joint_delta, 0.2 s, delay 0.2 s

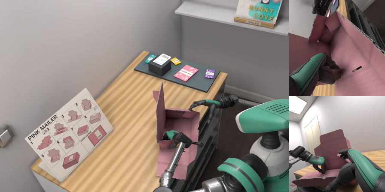R joints 38 52 -33 110 138 -33 -28, 493 -47 962, -15 93 -34, 76 33 56, 96, tips 16 -14 122, 20 117 119, 4 109 124, -12 110 120, -28 106 101. L joints 100 67 -92 131 50 -62 25, 503 173 879, 27 29 -92, -75 66 -2, 0, tips 12 -36 124, 20 -50 125, 5 -49 124, -12 -49 121, -27 -50 109. Torso joints 172. Base. Camera -221 809 2173, 60 -41 -69, -63 -77 -8

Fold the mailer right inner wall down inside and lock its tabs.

R497473508466529454549500t500500500i500491503m501494501r500498501 L485496484490495508496500t504481494i500509496m500501499r500500500l500500500 B500500500
